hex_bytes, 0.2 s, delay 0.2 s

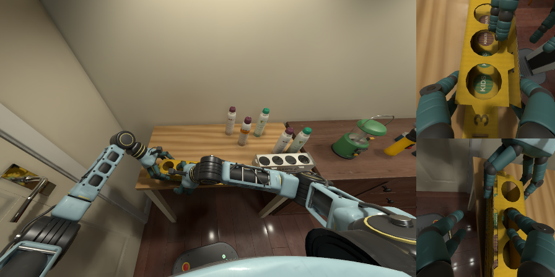R -109 539 258, -52 81 27, 5 -28 96, 72, tips 19 -44 131, 19 44 131, -19 46 131, -19 -44 131. L -189 568 321, 57 82 -6, -5 -4 -100, 78, tips 19 48 131, 19 -46 133, -19 -48 132, -19 43 133. Base. Head -12 48. Camera 618, 0 74 67, 100 0 0

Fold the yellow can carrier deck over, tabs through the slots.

7E87ED8128008008005C38008008008008008008008008008008008008008008008008008006E7800800800800800800800800800800800800800800800800800
